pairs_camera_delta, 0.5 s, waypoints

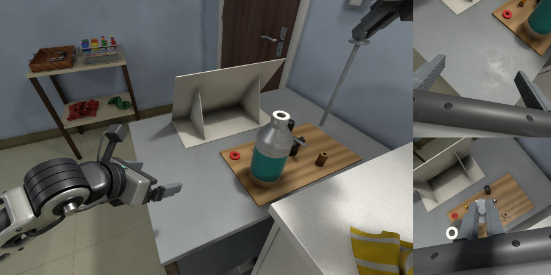R 315 -213 395, -3 17 98, 100 -4 4, 13. L -116 89 456, 39 11 91, 85 34 -41, 110. Base. Head -15 40. Camera 1311, 0 -77 -64

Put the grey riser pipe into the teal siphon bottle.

R: position x=-123 y=-40 z=-75 rotation rx=+0.1 ry=-9.5 rz=-7.9 grip=-13 | L: position x=+0 y=+0 z=-1
